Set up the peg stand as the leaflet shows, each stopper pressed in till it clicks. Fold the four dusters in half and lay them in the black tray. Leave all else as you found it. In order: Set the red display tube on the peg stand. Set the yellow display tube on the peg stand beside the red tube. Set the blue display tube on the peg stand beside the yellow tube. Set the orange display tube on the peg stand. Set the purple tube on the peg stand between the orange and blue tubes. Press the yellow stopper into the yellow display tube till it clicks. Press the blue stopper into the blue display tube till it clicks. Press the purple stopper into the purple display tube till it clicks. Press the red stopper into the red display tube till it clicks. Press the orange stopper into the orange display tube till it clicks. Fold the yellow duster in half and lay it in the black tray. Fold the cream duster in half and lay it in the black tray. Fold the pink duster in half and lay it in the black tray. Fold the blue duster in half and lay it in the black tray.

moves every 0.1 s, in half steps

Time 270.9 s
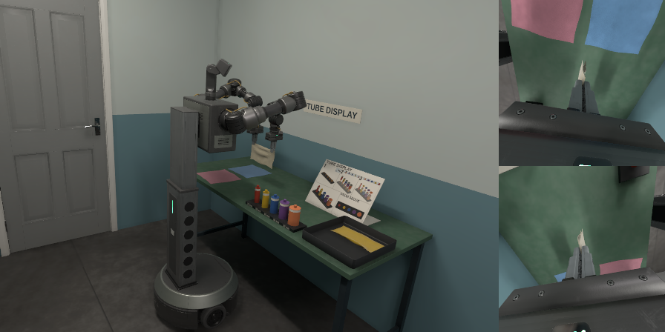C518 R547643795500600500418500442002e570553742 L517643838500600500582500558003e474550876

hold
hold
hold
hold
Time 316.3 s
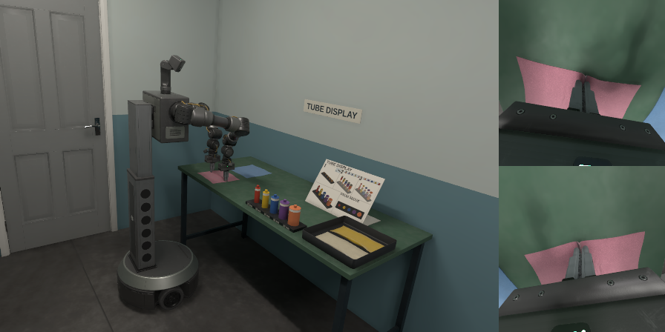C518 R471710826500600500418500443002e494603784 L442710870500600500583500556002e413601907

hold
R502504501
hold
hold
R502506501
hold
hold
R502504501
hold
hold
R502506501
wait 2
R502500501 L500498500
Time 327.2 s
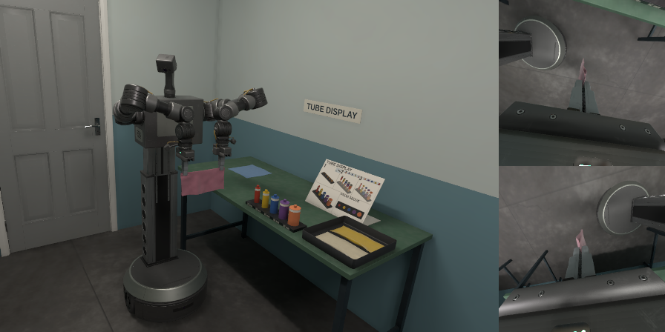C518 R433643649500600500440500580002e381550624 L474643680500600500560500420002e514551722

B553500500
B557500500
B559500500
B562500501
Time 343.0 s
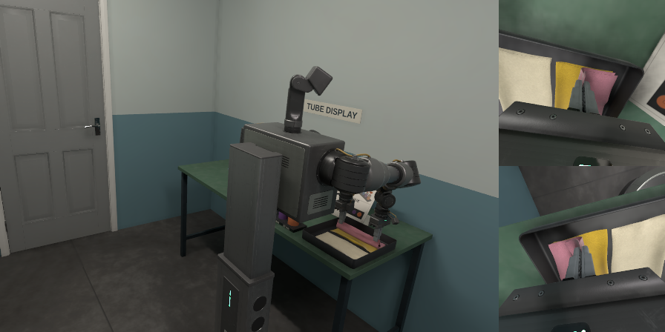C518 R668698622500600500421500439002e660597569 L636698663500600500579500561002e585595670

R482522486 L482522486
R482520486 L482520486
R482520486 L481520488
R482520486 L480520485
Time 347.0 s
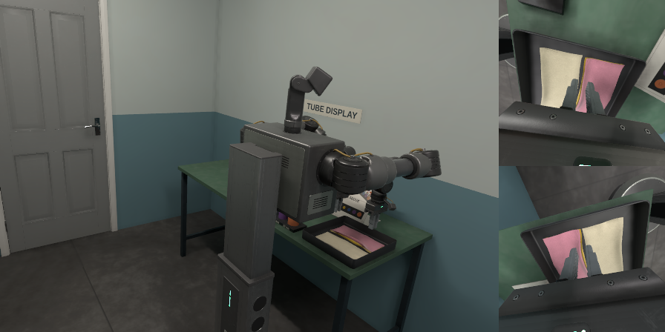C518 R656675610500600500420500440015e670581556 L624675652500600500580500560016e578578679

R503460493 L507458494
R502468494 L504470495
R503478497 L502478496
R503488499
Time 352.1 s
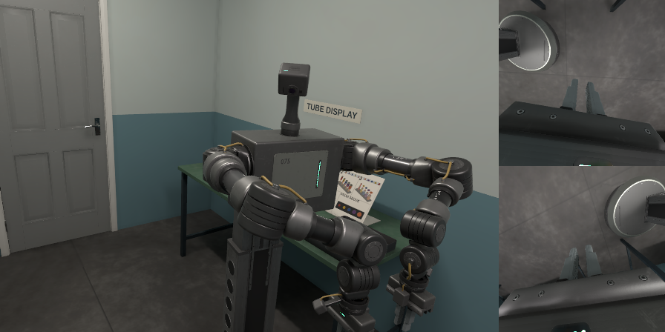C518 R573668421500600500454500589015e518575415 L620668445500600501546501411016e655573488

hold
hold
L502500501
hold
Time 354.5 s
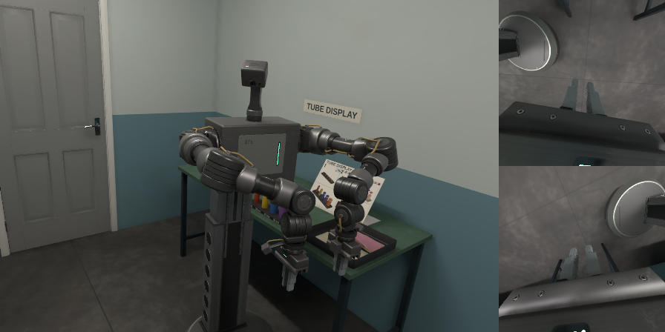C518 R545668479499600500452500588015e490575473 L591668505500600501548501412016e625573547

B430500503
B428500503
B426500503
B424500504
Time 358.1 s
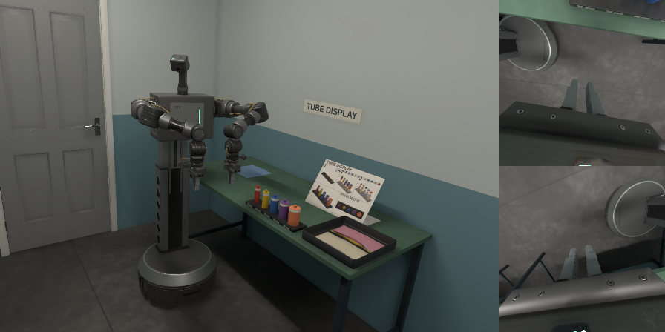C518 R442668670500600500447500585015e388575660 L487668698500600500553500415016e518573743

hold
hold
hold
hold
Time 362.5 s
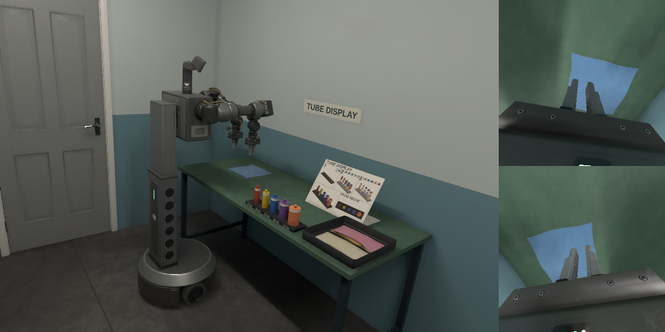C518 R513668859500600499422500437015e529575805 L480668900500600500578500563016e433573925

L501500498 B500500515
R501500498 L503500497 B500500508
hold
L501498498
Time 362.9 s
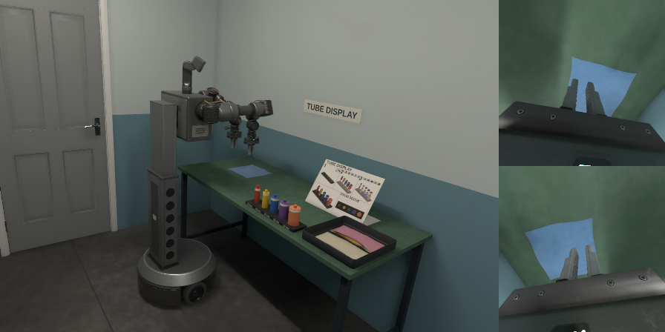C518 R512668862500600499424500435015e529575809 L478668901500600500576501564016e429573926

hold
hold
hold
R507510505500500500530 L507510505500500500530
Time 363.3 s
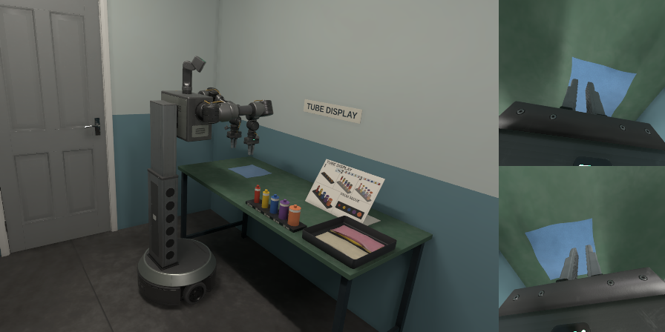C518 R512668861500600499424500435015e529575809 L478668901500600500577500564016e429573926

R516520509 L516520509
R525536512 L527536513
R534546518500502500500 L535546519
R538556522 L540556523500502500500
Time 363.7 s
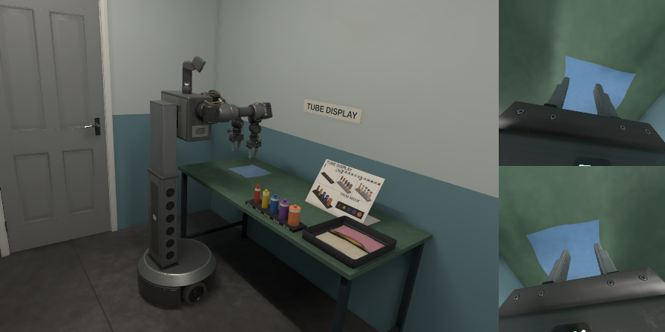C518 R517674864500600499423499436045e528579810 L483674904499600500577501564046e432578924

R543560526 L545560527
R545564527 L547564528501502498500
R546564525503502499500 L547564528
R540566523 L544566525
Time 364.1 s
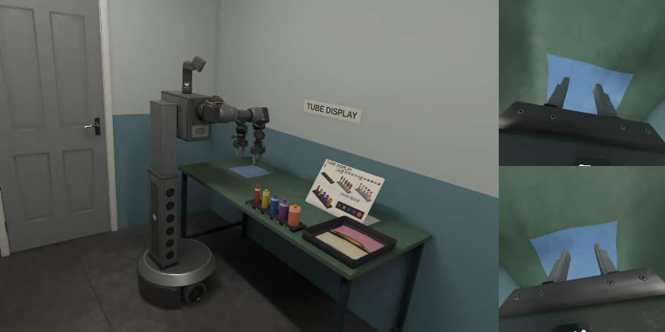C518 R526688869500600500423499437045e525588815 L493688910500600500577501563046e439587917

R535568519 L538568522
R524564514 L527566513
R514560508 L516562509
R503552503 L505552504
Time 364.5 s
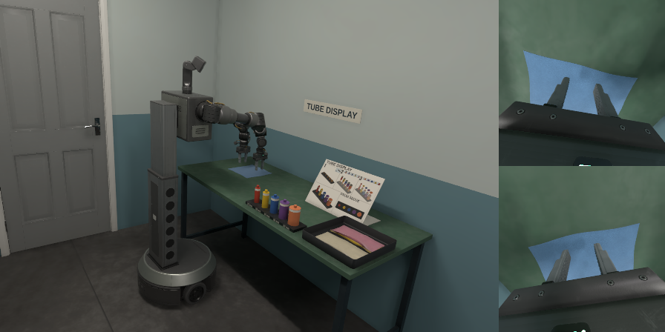C518 R530699872500600500423500437045e519599820 L497699912499600500577501563046e444599907

R500544500 L502544501
R500532500 L500534500
R500524500 L501524498
L500512500
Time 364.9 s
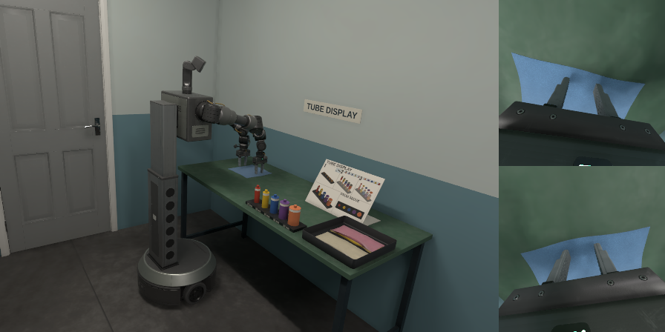C518 R531707872500600500423500437045e516604821 L498707912500600500577500563046e445605903

R500504500
hold
R500500500
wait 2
L500500500
R500506500 L500506500
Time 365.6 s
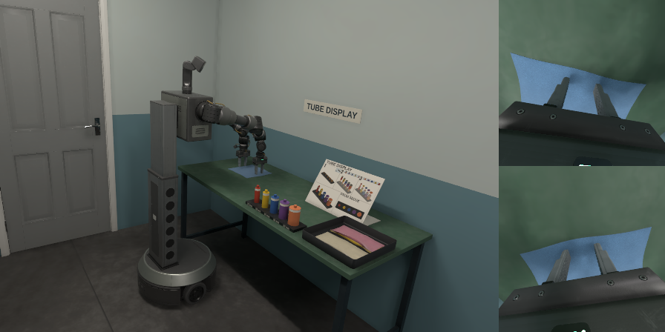C518 R531707872500600500423500437045e516605821 L498707912500600500577500563046e445606903

R500512500 L500512500
R498516499 L500516500
R498516499 L500516500500502500500
R500514500 L500516500
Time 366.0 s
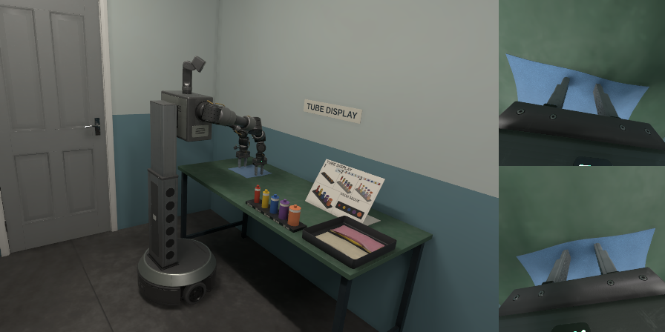C518 R530710872500600500423500437045e514607822 L498710913500600500578500563046e445608900

R500510500 L499514497
L501512498500500500500
hold
R502508501 L500510500
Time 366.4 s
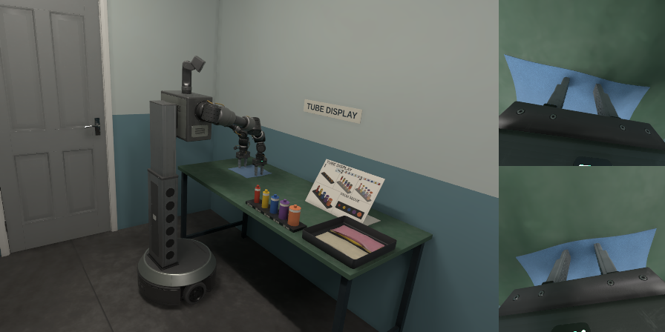C518 R530710872500600500423500437045e513608823 L498710913500600500578500563046e446609899

L500508500
hold
hold
R500506500500502500490 L501508498500500500490
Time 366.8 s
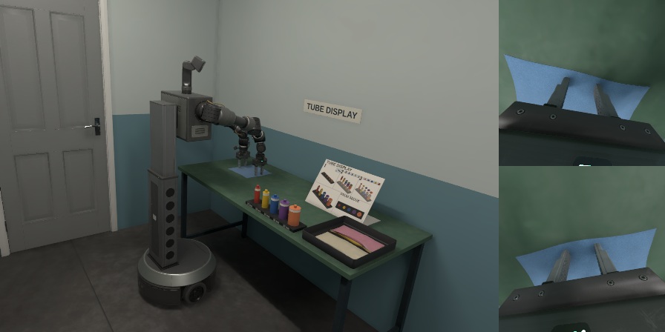C518 R530710872500600500423500437045e513608823 L498710913500600500578500563046e446609899

R500506500500502500490 L501508498500500500490
R502506501500500500490 L501508498500500500490
R502506501500500500490 L500506500
R502506501500500500490
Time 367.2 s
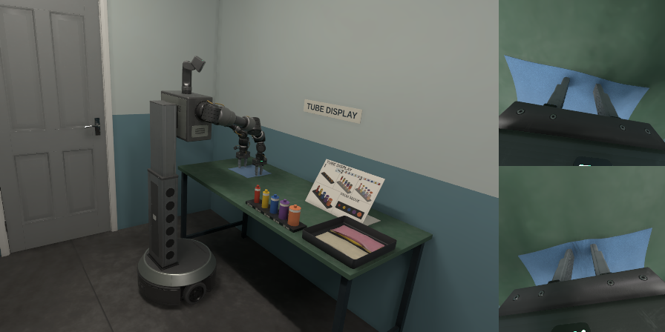C518 R530710872500600500422500437027e513608823 L498710913500600501578500563046e446609899

R502506501500500500490
R502506501500500500490
R502506501500500500490 L500508500498500499490
R502506501500500500491 L500506500498500499490
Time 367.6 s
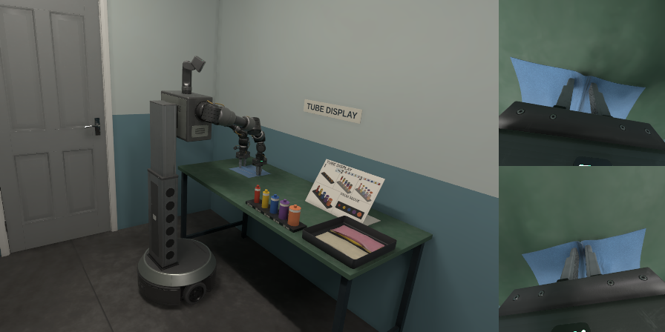C518 R530710872500600500422500437009e513608823 L498710912500600500578500563028e446609899

R502506501500500500493 L500506500500500500490
L500508500500500500490
R501506498500500500495 L500508500500500500490
L500506500500500500491
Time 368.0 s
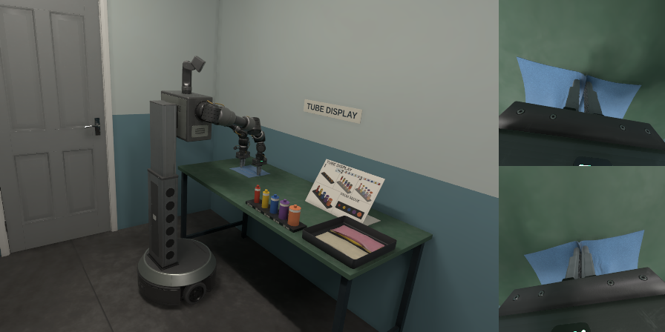C518 R530710872500600500422500437002e513608823 L498710912500600500577500563010e445609900

L500506500500500500495
L500506500500500500495
L500508500500500500495
hold
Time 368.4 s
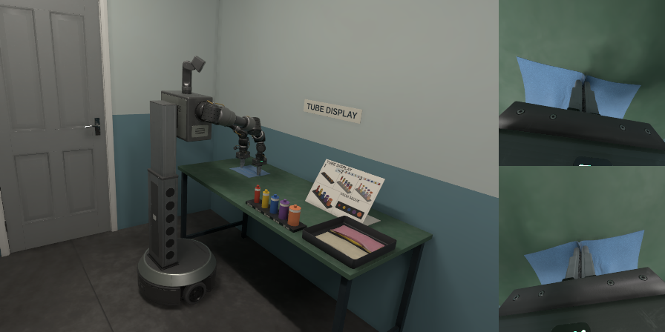C518 R530710872500600500422500437002e513608823 L498710912500600501577500563003e445609900

L500506500
hold
hold
hold
L500508500
hold
L500506500
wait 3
L500508500
hold
L500506500
hold
R501508498
L500508500
R501506498
L500506500
hold
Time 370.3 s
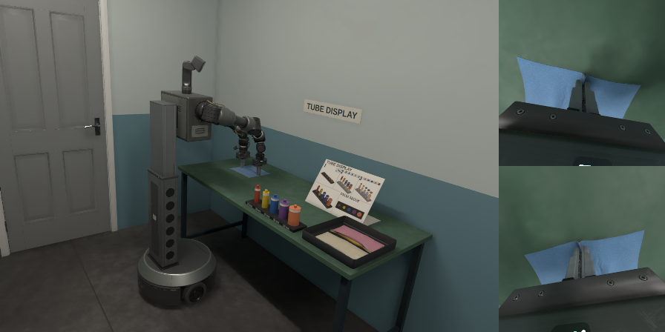C518 R530710872501600500422501437002e513608822 L498710912500600501577500563003e445609900

hold
L500508500
hold
L500506500
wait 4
L500508500
hold
hold
L500506500
R501508498
hold
hold
R501506498 L500508500
hold
hold
L500506500
hold
hold
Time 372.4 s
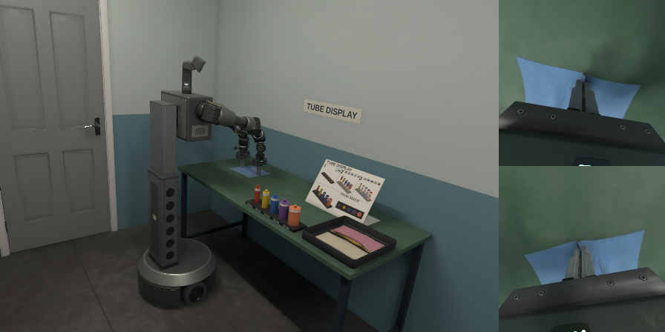C518 R530710872501600500422501437002e514608822 L498710912500600501577500563003e445609900

hold
hold
L500508500
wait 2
R501500498 L500500500
R501494498 L500494500
R502482501 L499484502
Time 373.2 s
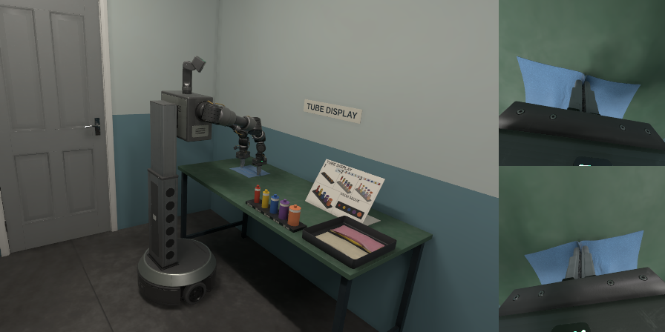C518 R530710872500600500422500437002e514607822 L498710912500600501577500563003e445608900

R502470501 L500472500
R500460500 L500458500
R499454497 L500452500
R500446500 L498446499
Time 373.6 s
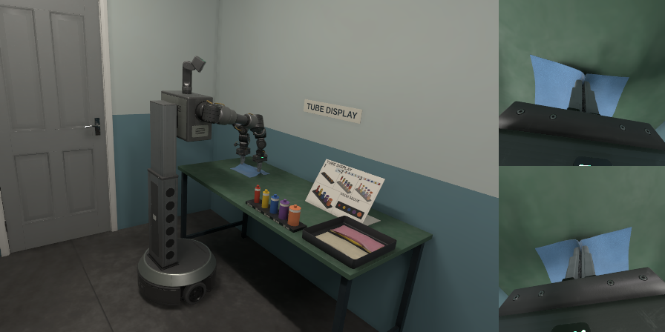C518 R531702872501600500422500437002e517602820 L498702912500600501577500563003e444602905

R500440500 L500440500
R500438500 L500436500
R498436499 L498436499
R498436499 L498436499
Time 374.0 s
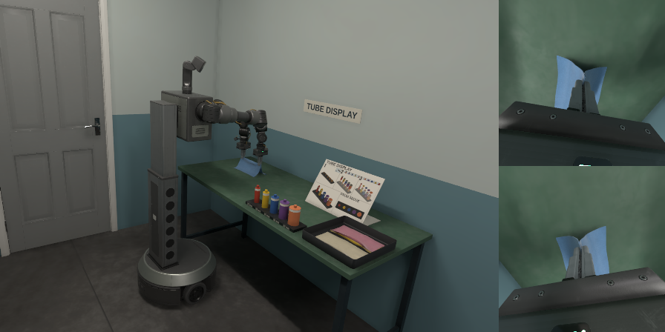C518 R530689872501600500422500437002e522594818 L498689912500600501578499563003e443593910

R500434500 L500434500
R499438497 L498436499
R496438498 L496438498
R494440493e511454489 L492442494e489452515
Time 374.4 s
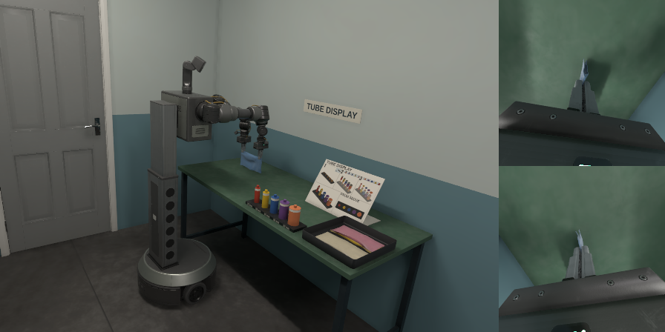C518 R530677872500600500422500437002e524585816 L497677912500600501578499563003e441584914

R489442491e514454486 L489442491
R481448483e515460480 L483446484
R476450479e513456479 L476448479
R471452475e511448479 L469454474
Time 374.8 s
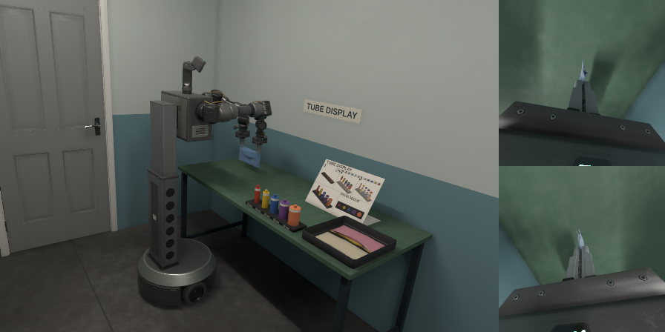C518 R527667869501600500422501437002e527576812 L494666909500600501577499563003e438576918

R466454471 L466454471
R463456470e512458475 L465458470e475454518
R463458470e507452477 L465456470e479448513
R464458468e505450478 L464458468e480454511
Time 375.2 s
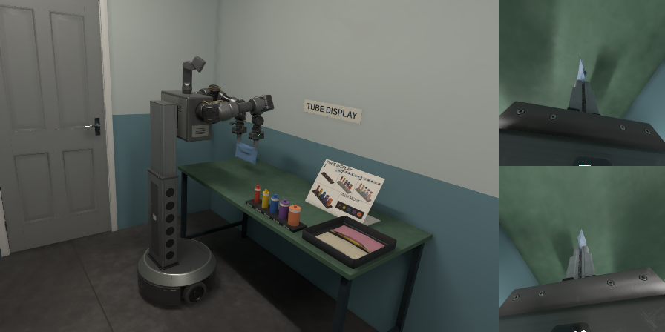C518 R520658863501600500422501437002e529567808 L487658903500600501577499563003e433567921

R464458468 L462458467e477464514
R464458468 L461458469e477454510
R463458470 L463458470e481452503
R466460471e499462482 L466462471e484458502
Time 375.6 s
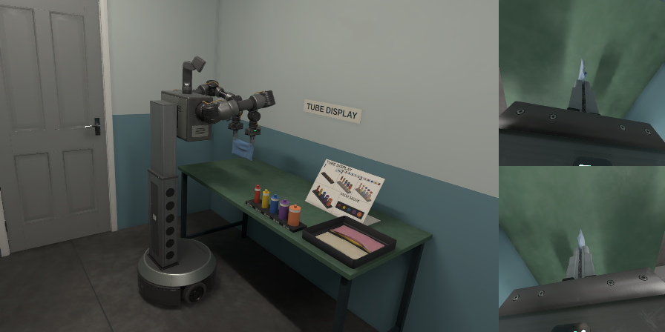C518 R512650857501600500422501437002e530560803 L479650897500600501578499563003e429559923

R471466475e495456487 L472466473e483470504
R476472479e494462489 L476472479e488478504
R479478483e497474490 L479476483e488482504
R486482488 L486482488e490486504
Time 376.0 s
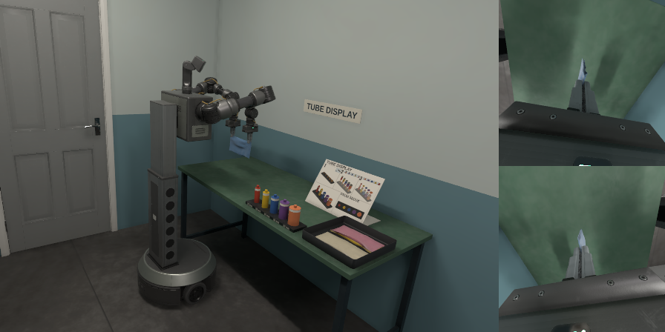C518 R508644853500600500422500437002e529552800 L475644893500600501578499563003e427554924

R490488492 L489488491e493490501
L493494495
R497498497
hold
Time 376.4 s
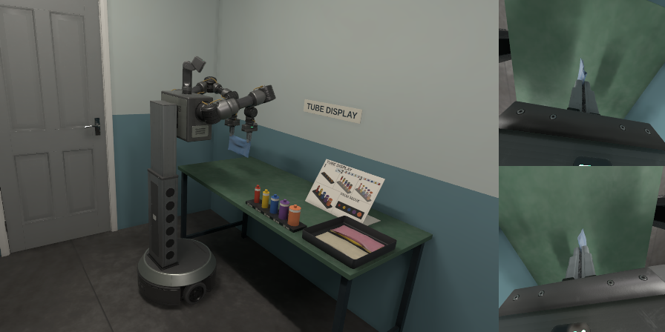C518 R507643852500600500422500437002e529551800 L474643892500600501577500563003e426552924

hold
hold
hold
R500500500
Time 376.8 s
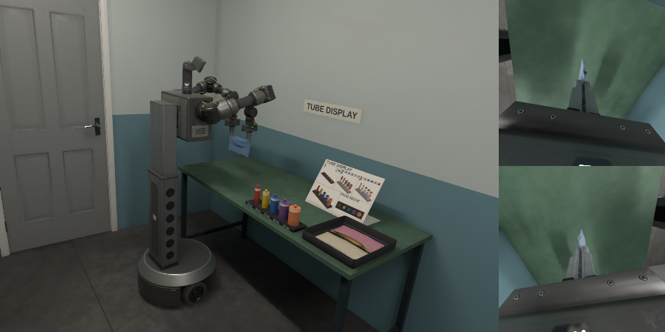C518 R507643852500600500422500437002e529551800 L474643892500600501577500563003e426552924

hold
hold
hold
hold
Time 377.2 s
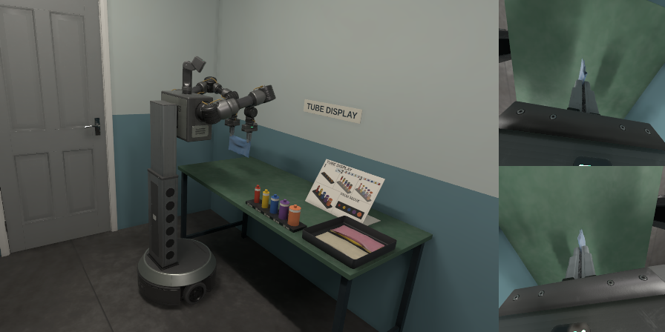C518 R507643852500600500422500437002e529551800 L474643892500600501577500563003e426552924

hold
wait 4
B500500499
B500500494
B500500488
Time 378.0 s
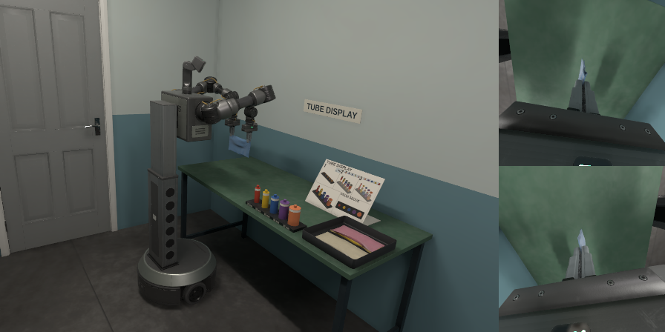C518 R507643851500600500422500437002e529551799 L474643892500600500578500563003e427552923

B500500480
B500500474
R502500496 L502500496500502500500 B500500467
B500500462
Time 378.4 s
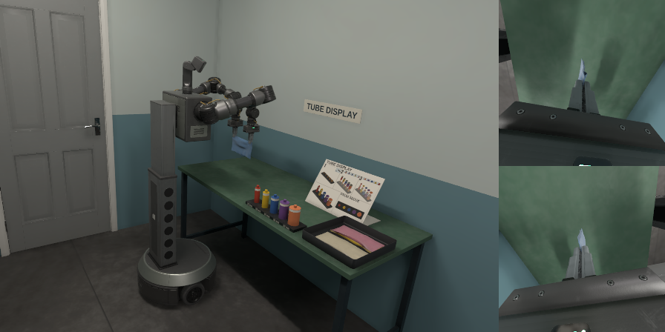C518 R511643843500600500418500443002e529551790 L481643886500600500582500557003e435552921

L501500498 B500500456
B500500451
R501498498 B500500444
L501498498 B500500439
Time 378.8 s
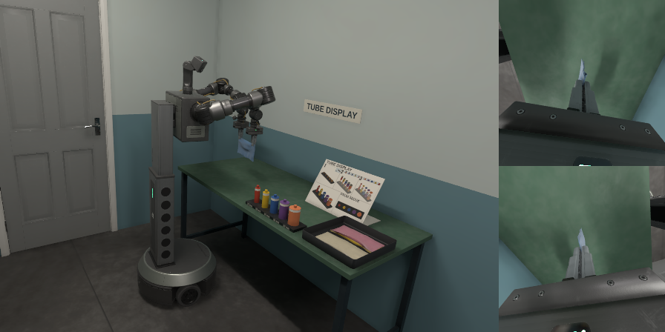C518 R516643827500600500411500455002e527551771 L493643873500600500590500545003e453553914

B500500435
B500500431
B500500426
B500500423
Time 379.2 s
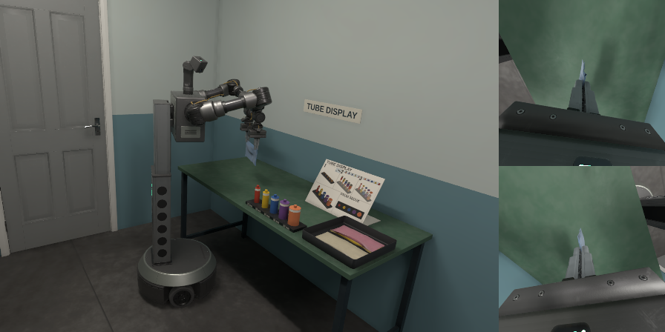C518 R520643802500600500404500474002e519551745 L506643852500600500597500526003e475552900

R499500497 L499500497 B500500421
B500500417
B500500415
B500500412
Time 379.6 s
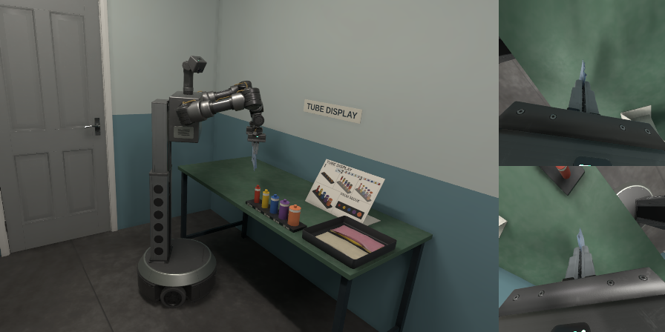C518 R519643776500600500400500494002e504551717 L515643828500600500600500506003e497553878

B500500411
B500500410
B500500411
B500500410
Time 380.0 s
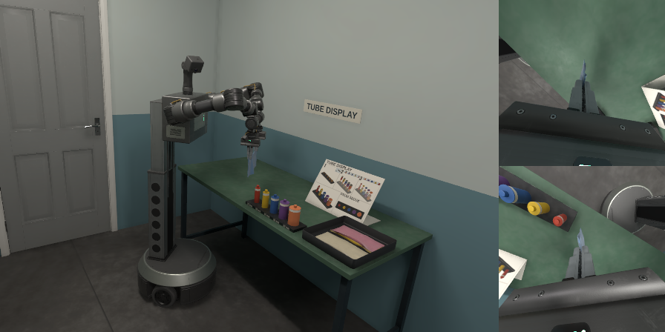C518 R508643741500600500402500522002e480551692 L519643792500600500597500477003e515553849

B500500410
B500500412
B500500412
B500500415
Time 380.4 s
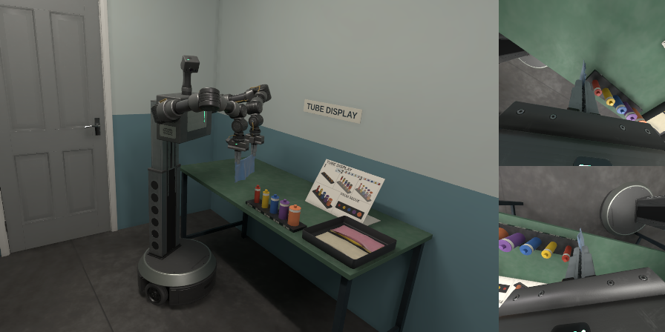C518 R490643714500600500411500546002e451551673 L514643761500600500588500453003e524553817

B500500417
B500500421
B500500424
B500500427
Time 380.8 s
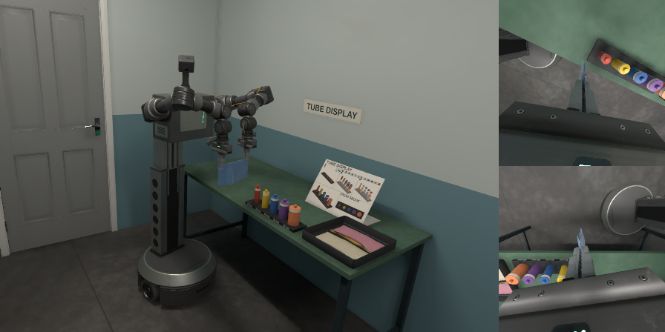C518 R472643696500600500423500563002e422551663 L505643737500600500577500436003e526553787

B500500431
B500500436
B500500440
R501500503 B500500446
